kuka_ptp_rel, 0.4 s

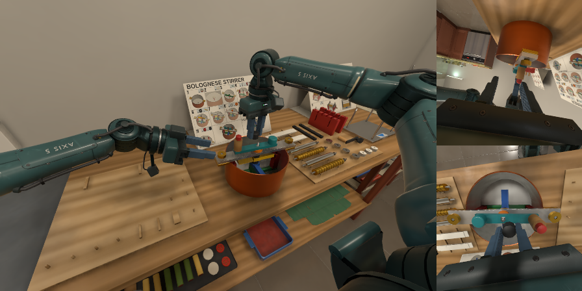R joints 107 57 -99 90 -81 96 -154, 488 -335 187, -1 0 -100, -11 99 0, 27. L joints 88 16 -95 82 -31 35 -67, 462 -162 194, -14 -92 -37, 99 -15 0, 46. Torso joints 335. Base. Head -24 36. Camera 109 -36 478, 74 -33 -59, -41 -91 0

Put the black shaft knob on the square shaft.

R: GRIP(16.6)
L: PTP_REL {A1 -5.81, A2 -7.80, A3 2.55, A4 -7.86, A5 -0.77, A6 -7.26, A7 -2.00}
